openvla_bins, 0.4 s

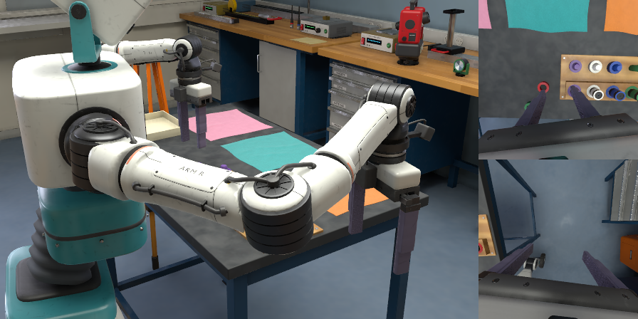R 240 149 961, 2 92 39, 35 36 -86, 128. L -129 -55 1544, 3 92 38, 67 27 -69, 64. Base. Camera 628, -2 -92 -39

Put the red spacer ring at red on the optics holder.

128 128 128 128 128 128 255 97 135 158 128 128 128 128 128 128 128
